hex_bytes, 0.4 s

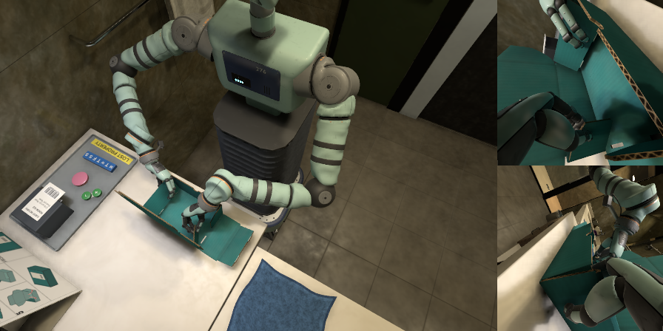R -309 905 410, -9 87 -48, 77 -24 -59, 31, tips 13 24 103, 18 65 105, 4 70 105. L -189 884 269, -1 84 -54, 100 -2 -5, 0, tips 13 -35 104, 18 -44 105, 5 -44 104. Base. Camera 1757, -2 87 49, 100 2 0

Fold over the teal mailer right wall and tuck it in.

8047F87FE800800800E2480B8617E47FC7B27ED8007C27F47F07FA7C18137F17F5FFF800800800800800800800800800800800800
